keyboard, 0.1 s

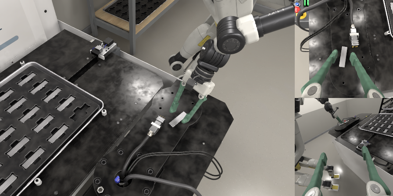R -105 606 1226, 29 42 -86, -95 4 -30, 124. L 142 747 519, -35 88 -32, -68 0 73, 44. Camera 1752, 3 79 62, 100 -3 0

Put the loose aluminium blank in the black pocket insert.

L> f6
